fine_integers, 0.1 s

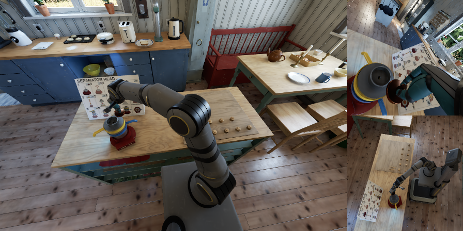R 464 387 246, 0 0 -100, 72 69 0, 3, tips 13 27 104, 13 49 105, 5 37 55. Base. Head -8 52. Camera 14 148 724, 61 -9 -79, -15 -99 0
46436,38669,24625,-12272,-28885,59,341,1318,2688,10419,1346,4876,10540,545,3703,5452,0,0,0,-1477,9082

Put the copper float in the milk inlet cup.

44614,43717,25647,-11259,-29303,77,0,1395,3358,10238,1445,4218,10338,539,3700,5435,-1,23,0,-1479,9080
